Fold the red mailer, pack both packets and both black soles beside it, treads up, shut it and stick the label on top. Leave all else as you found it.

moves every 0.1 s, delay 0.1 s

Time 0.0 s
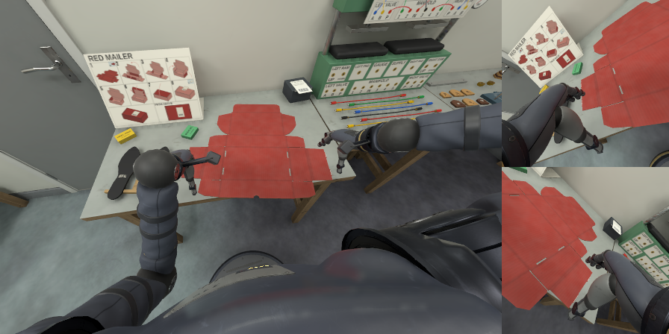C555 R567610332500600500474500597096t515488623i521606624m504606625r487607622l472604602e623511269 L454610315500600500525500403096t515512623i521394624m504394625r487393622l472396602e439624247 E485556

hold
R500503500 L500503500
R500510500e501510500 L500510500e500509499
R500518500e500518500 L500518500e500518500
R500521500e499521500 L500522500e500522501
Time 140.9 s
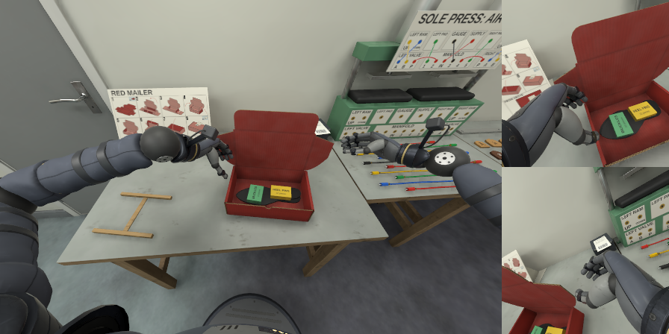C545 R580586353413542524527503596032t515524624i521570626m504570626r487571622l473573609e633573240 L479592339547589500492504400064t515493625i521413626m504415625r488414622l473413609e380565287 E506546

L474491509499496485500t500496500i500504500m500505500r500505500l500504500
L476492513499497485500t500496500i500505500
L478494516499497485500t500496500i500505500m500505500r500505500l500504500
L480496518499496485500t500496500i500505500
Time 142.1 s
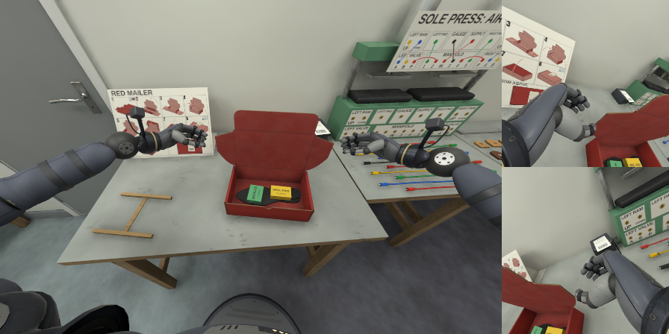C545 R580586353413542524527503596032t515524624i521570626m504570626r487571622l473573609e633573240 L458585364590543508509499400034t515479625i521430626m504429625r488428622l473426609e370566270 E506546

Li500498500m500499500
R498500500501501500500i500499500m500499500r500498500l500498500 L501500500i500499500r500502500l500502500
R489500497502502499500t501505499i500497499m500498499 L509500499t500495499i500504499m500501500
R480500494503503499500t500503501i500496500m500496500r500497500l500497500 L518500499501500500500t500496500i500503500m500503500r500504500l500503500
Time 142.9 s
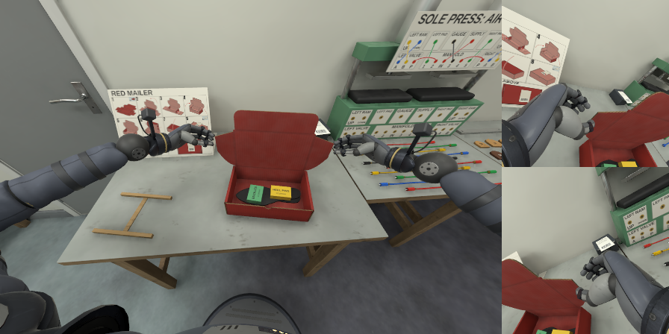C545 R571586352414542530533499594023t515529624i521566625m504567625r487567622l473568609e634571239 L466585363590542510511500401023t515471623i521433625m504431625r488433622l473431609e372568274 E506546

R485501501500503500500t499498501i500499500m500498500r500497500 L515501498500497500500i500502501m500503501
R487501501500503500500i500501500m500500501 L513501498500496500500t500501500i500499500m500499500
R491500500500502500500t500506499i500497500m500499500 L508500499t500494499i500504499m500502500
R497500500500501500500t500501501i500499501m500498501 Lt500498500i500502500m500503500
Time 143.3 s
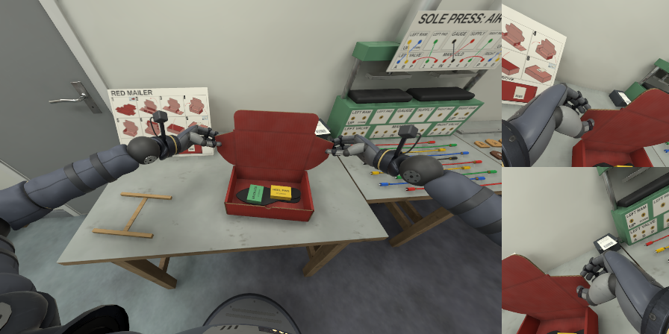C545 R565586352416542534537499593020t515530624i521564625m504565625r487563622l473565609e633573241 L472586362589542515516500401019t515470624i521436625m504435625r488437622l473435609e374571277 E506546

Rt500503499i500499500m500498499 Lt500495499i500503500m500502500
Rt501509498i500496499m500496499r500497500l500496500 Lt500500501i500502500m500503500r500504500l500503500
Rt500503500i500495500m500495500r500495500l500495500 Lt500498501i500505500m500505500r500506500l500505500
Ri500497501r500495500l500494500 Lt500498501r500506500l500505500
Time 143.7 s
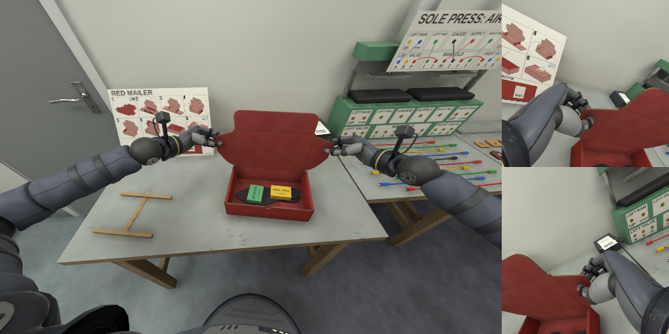C545 R564586352416542535538498592012t515535623i521562625m504563625r487562622l473564609e632574242 L473586362589542515517500401012t515466624i521439625m504437625r488438622l473436609e375572277 E506546

Rt499499502i500497501m500496501r500495500l500494500 Lt500495500i500505500m500505500r500506499l500505500
Rt500502501i500495500m500495500r500495500l500494500 Lt500495500i500505500m500505500r500506499l500505500
Rt500504500i500494500m500495500r500494500l500495500 Lt500498500i500505500m500505500r500501500l500505500
Rt500500499i500494500m500494500r500500499 Lt500500499i500505500m500505500l500505500
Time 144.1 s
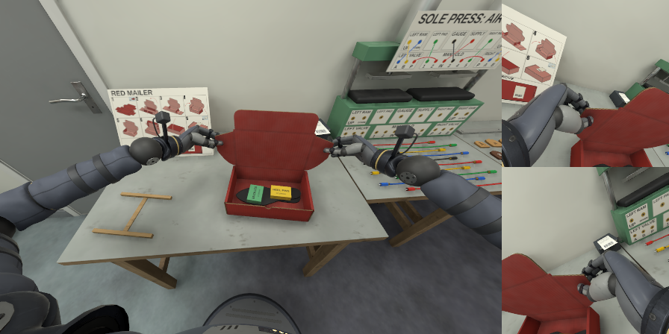C545 R564586352416542535538499592006t515536625i521557626m504557626r487556622l472556610e632574242 L473586362589542515517501401004t515463625i521445625m504444625r488445622l473442609e374572277 E506546

Rt500503499i500498499m500499499r500498499l500497500 Lt500493498i500502499m500501499r500502499l500505500
Rt501511497i499496498m500499499r501497499 Lt501485495i499505497m500502498r500503499
Rt502520493i499493496m500498498r501497499 Lt502477491i499508495m500503497r500503499
R499500499500501500500t502522491i499490495m501495497r501496498 L500501499500499500500t502478491i499509495m500505497r500504498
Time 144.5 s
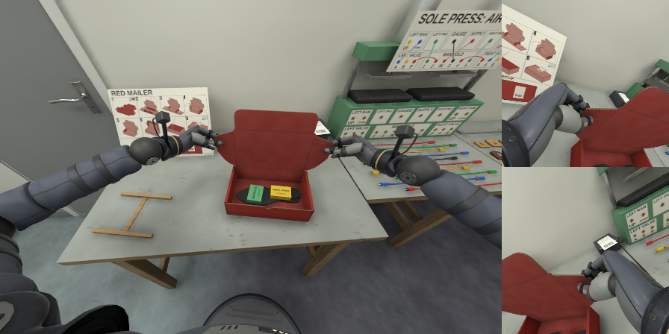C545 R564586352416542535538498593001t515537624i521552625m504554625r487555622l472552610e632574242 L473586362589542515517501401000t515462624i521448625m504446625r487445622l473448609e375572277 E506546

R497501494500507500500t502520492 L501501494500493500500i499510496
R496501489500513500500i499489495m501494497 L501502489500487500500t502481492i499511496r501504498
R495501487500517500500e492527491 L501502486500483500500
R494502488500518501500 L503502486499482500500
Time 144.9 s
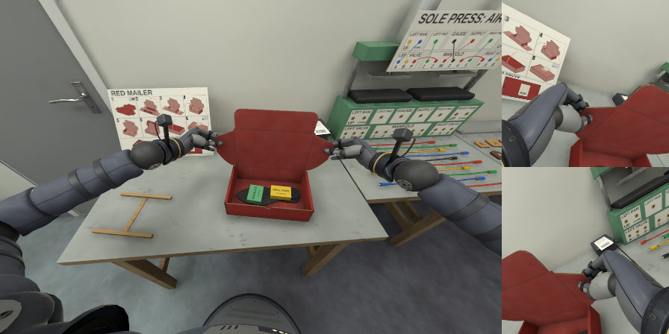C545 R563586350420542543546498589000t515540624i520553625m505554624r488555622l472551610e632577240 L473586360587542524526501403000t515460624i520447625m504446625r487445622l473449609e375576275 E506546

R493502489500518501500i500489496 L505502487499482499500
R491502489499518501500 L507502487500482499500e516523508
R488502488499518501500 L509502486500482500500
R485502489500517501500 L512502486499483500500
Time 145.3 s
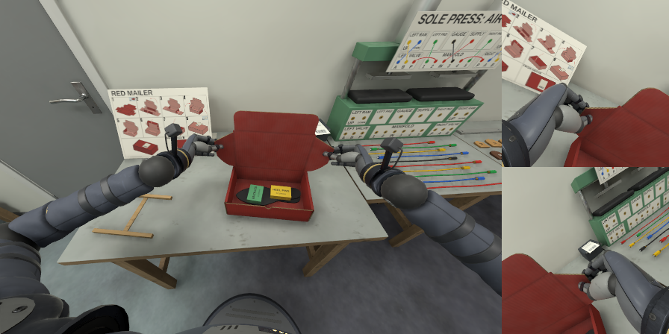C545 R562586346434542562568498573000t515540624i521552625m505554625r488555622l472551610e627590239 L474586356578542546550501413000t515460624i520448625m504446625r488444622l473449609e379585276 E506546

R481502490500517501500 L516502486499483499500
R478502491500517501500 L519502487500483499500
R474502494499517501500e456532534 L524502489500483500500r500501500
R471502498499516500500i499488495m500496499r499500500 L528502492499484500500e558523528
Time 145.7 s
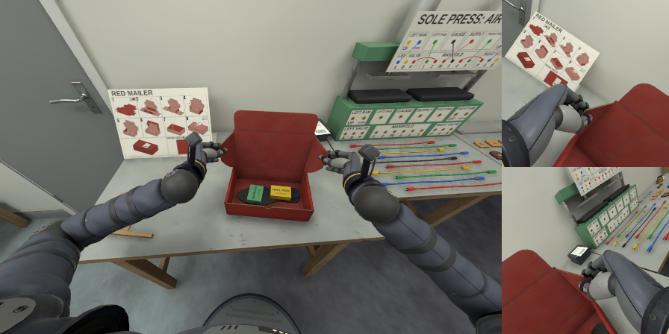C545 R556586342452541578585498553000t516540624i521553625m505553624r488552621l472551610e614604246 L478586351564541565571501429000t515460624i520447625m504447624r488448620l473449609e393597283 E506546

R469502504499514500500 L531502497499486500500e558516527
R470502507499511500500t500520492i500489495m500498499r500500501 L531502501499488500500t500481492i500512495m500502499r500501500e554510522
R477503506499506500500 L524503501
R487503504499499501500t498515494i500488496m500495498r500499500 L513503501t498486495i500512496
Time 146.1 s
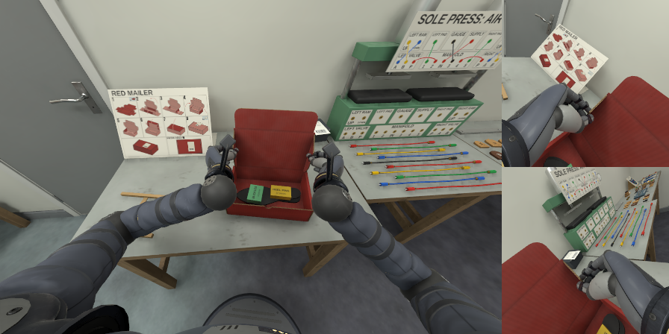C545 R547586342471541587595498532003t518539624i520558626m504556625r487552621l472551610e595613262 L487586349547541578586501448002t518460624i521442626m504444625r488448621l473449609e416604294 E506546

R501503499499490501500t498504498i499493498m500496498r500500499 L499503499499510500500t498495498i499507498m500504498r500499500
R510503496500483500500t499498500i499497499m500498499r499502499l500501500 L489503497499517500500t499501500i499503499m500502499r500498500l500499500
R511503495500483500500t499497500i499499499m500500499r500504500l500503500 L488503497499517500500t499502500i499501499m500500499r500496500l500497500
R508502496499486500500t499499500i499499500m500501500r500502500l500502500 L491502498500514500500t499500500i500501500m501500500r500499500l500499500
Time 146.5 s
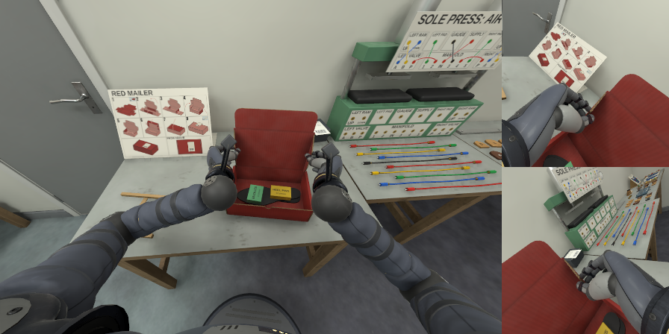C545 R548586341465540584592499539005t519538624i521559626m504556625r487552620l473551610e599612258 L486586349553542574581501442004t519462624i520441627m503444625r488448621l473449609e411604291 E506546

R507501498499488500500t499499500i500501500m500502500r500502500l500502500 L493501499500512500500t499501500i500500499m500498500r500498500l500498500
R507501498500490500500t499496500i500504499m500504500r500505500l500505500 L493500499500510500500t499503500i500498500m500496500r500496500l500496500e472487489
R504500496500490500500t498493500i500507499m500506500r500509501l500512500 L495500497500510500500t498508500i500494499m500494501r500491501l500491500
R502499496500489500500t498497500i501503499m500503500r500506501l500508500e523482485 L497500496500511500500t498504500i500497499m500497501r500494501l500492500
